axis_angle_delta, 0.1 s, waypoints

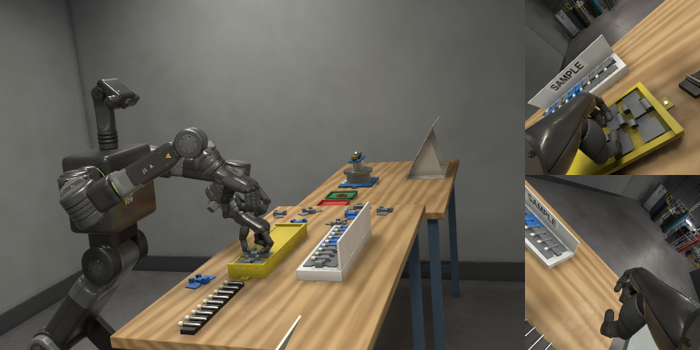R 601 -401 231, 0 0 -100, 99 17 0, 21, tips 17 22 106, 17 73 107, 6 44 74, -10 40 66, -22 39 60. L 507 -84 36, 1 -2 -100, -100 6 -1, 9, tips 18 -30 107, 18 -62 108, 6 -45 63, -10 -42 56, -22 -42 51. Base. Camera 1077 -1671 580, -31 93 -18, 95 30 -11

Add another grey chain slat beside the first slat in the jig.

right position: 0.0 0.0 0.0; gripper: 2.2; thumb: 0.0 0.0 0.0; index: 0.0 0.0 0.0; middle: 0.0 0.1 0.0; ring: 0.0 0.0 0.1; little: 0.0 0.0 0.0
left position: 0.0 -0.8 -0.4; gripper: 0.0; thumb: 0.1 -0.6 -0.4; index: 0.1 0.9 -0.4; middle: 0.0 0.1 0.1; ring: 0.0 0.0 0.0; little: 0.1 0.0 0.0
